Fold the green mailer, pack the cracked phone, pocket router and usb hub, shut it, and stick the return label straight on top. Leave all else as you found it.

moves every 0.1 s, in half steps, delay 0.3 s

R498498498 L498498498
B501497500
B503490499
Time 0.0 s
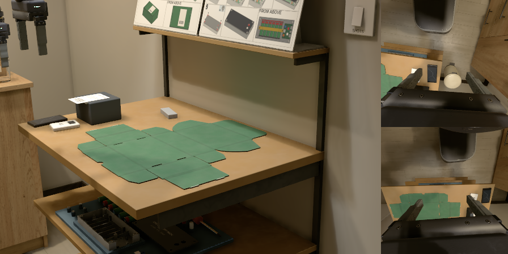C517 R397554596500600500439500579110e359470533 L347574670500600500439500579110e284472658

B505481498
B507471497
B510462497
B513454496
B514448496
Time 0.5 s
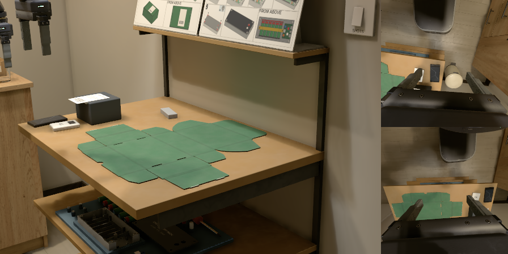C517 R401553593500600500439500579110e362470530 L352574667500600500439500579110e287472655

B515441495
R499500496 B516438494
L498498498 B518434494
B517434494
B517433494
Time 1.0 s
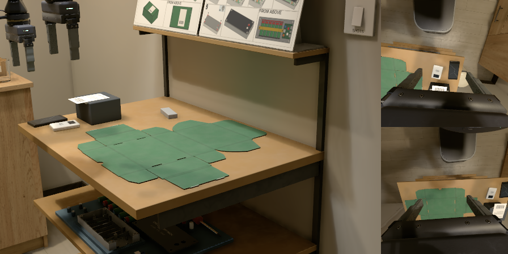C517 R424553573500600500441500580110e382470513 L376574648500600500440500580110e309472639

B517434494
B517438495
B515444495
B513450496
B512455496
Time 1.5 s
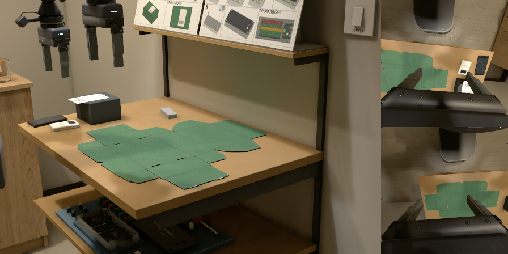C517 R453554547500600500442500582110e410470488 L407574623500600500442500582110e339472616

B510464497
B507473498
B505482498
hold
hold
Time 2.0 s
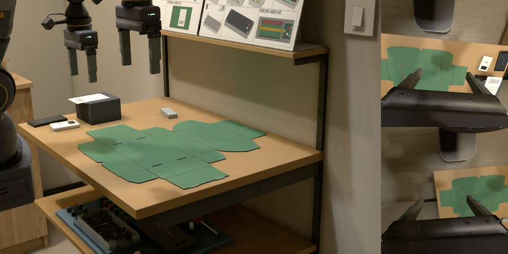C517 R473554530500600500443500582110e429470470 L427574607500600500443500582110e361471599

hold
hold
hold
hold
hold
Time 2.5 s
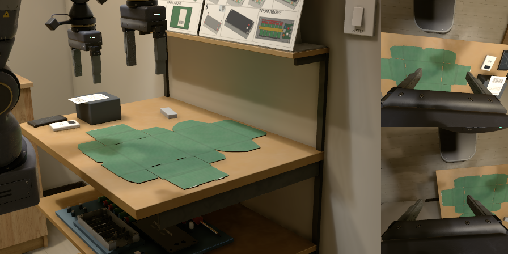C517 R474553528500600500444500583110e433470467 L429574605500600500444500583110e365471596

hold
R498504498e500506502 L498506498e502506500
R498516498e500518502 L498516498e502518500
R498530500e502532500 L498530500e500532500
R498542500e502540502 L498542500e502542502
R498552498e505544503 L498550500e507544503
R498552498e504544501 L498550498e506544501
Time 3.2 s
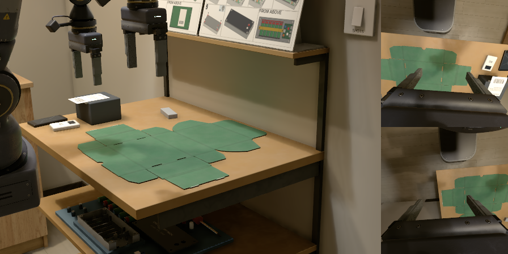C517 R475555528500600500444500583110e433471467 L429576605500600500444500583110e365473596

R500544498e502542502 L498544498e502544502
R498536500e500540502 L500538498e500542500
R498538500e500542500 L498540500e502542500
R498540498e500544500 L498542500e502542500
R498538498e500542500 L498538498e500542500
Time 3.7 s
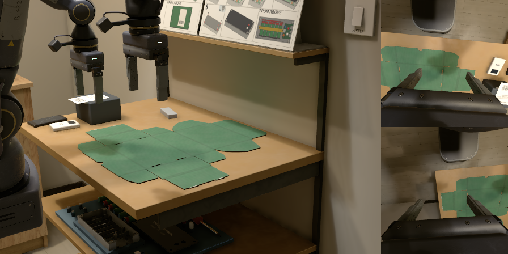C517 R475569528500600500444500583110e433484467 L429590605500600500444500583110e366487596

R498540500e500542500 L498538498e500542500
R498540500e500542502 L498540500e500542500
R498540498e502542502 L500542500e502542502
R500538498e500540500 L500538498e502540502
R500534498e500540500 L498532498e498540498
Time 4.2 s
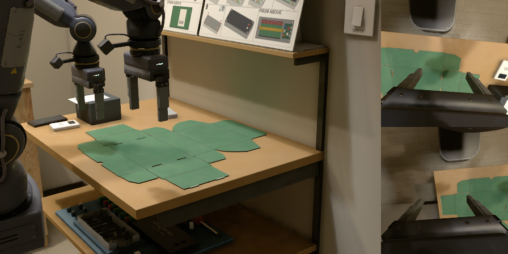C517 R475579528500600500444500583110e433494467 L429600605500600500444500583110e366496596

R498522500e498538498 L498522500e493536497
L498508500
hold
hold
hold
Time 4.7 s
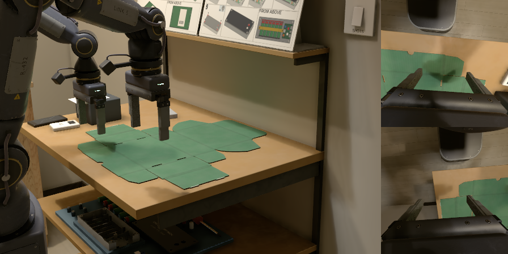C517 R475589528500600500444500583110e433504467 L429609605500600500444500583110e365506596

hold
R514510502500500500487 L497500523500500500488
R531518508500500500464 L497498547500500500467
R548526511 L496496571
R559528514500500500460 L494494584500500500460
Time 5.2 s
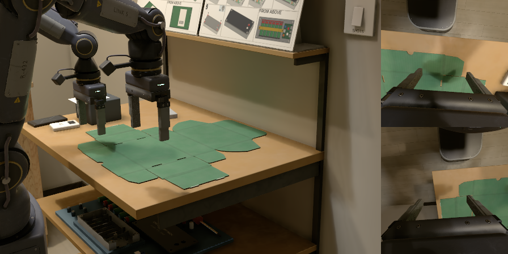C517 R475589528500600500444500583110e433505467 L429610605500600500444500583110e365507596

R564532513500500500460 L493494592500500500460
R565532515502500498460 L493494592500500500460
R565534515502500498460 L493494594502500500460
R562534513500500498460 L493494592502500500460
R561536514500500500460 L495494592502500500460
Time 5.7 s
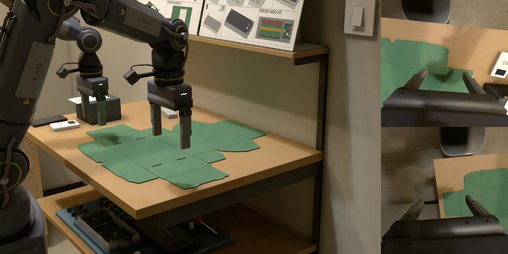C517 R488596531499600500444500583097e443508474 L428609623500600499444500583086e365509601

R557542514500500500460 L494498588500500500460
R544554512500500498460 L495518581500500500460
R530560510500500498460 L497540567502500498469
R513554506502500500473 L497548539
R503538504 L500542512
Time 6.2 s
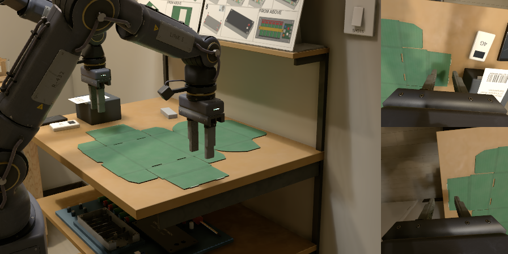C517 R505606535499600500444500583042e455516483 L427608648499600500444500583031e368514609

R498520500 L500526498500500500500
R498506498
R498500498
hold
hold
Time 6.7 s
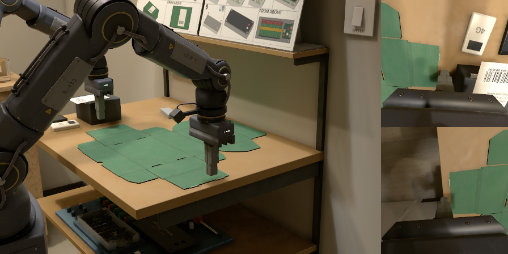C517 R509618537500600500443500582000e461521487 L427618657500600500444500583000e373520615

hold
R498498498
hold
hold
R498498498
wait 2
R500514500500502498500 L502514498
R500528500 L504528497
R500530500 L502530498
R500522498 L499522496
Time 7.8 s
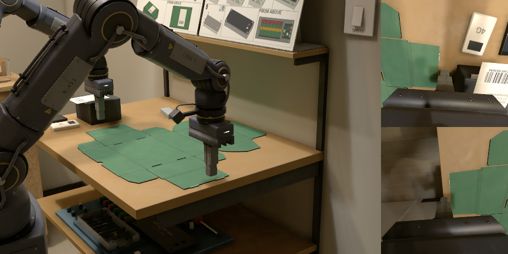C517 R508618537500600500443500583000e461521487 L427618657500600500444500583000e373520615

R500514498 L501514494
R500508498 L503508493
R498504498 L507502489
L510500482
R498500498 L511500480
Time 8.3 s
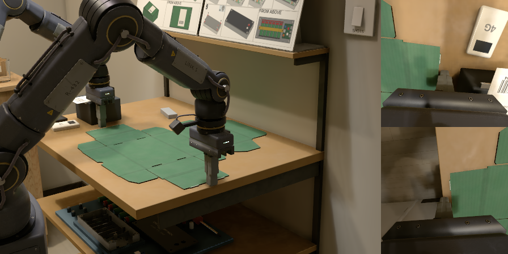C517 R509624537500600500444500583000e463523489 L428624656500600500444500583000e375523616

L510500482
R498498498 L507498489
R498494498 L503494493500502500500
R498488502 L501488496
R496484503 L499482496
